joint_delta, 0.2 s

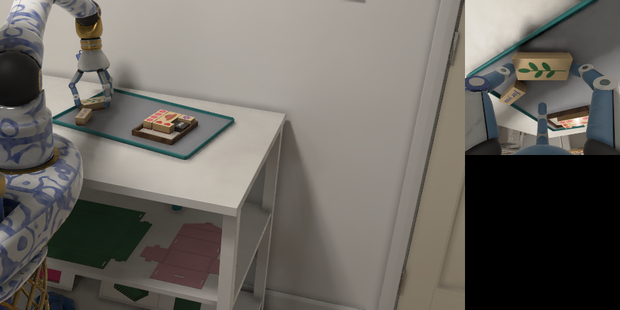R joints -20 65 -20 58 12 68 75, 630 78 820, -13 -16 -98, 35 -93 10, 96, tips 0 -56 147, 48 28 147, -48 28 147. Torso joints 526. Base. Camera -1056 -677 1562, 88 18 -44, 23 -97 7

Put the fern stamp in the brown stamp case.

R500498500503500499499483t500503500i496497500m504498500 B500500500
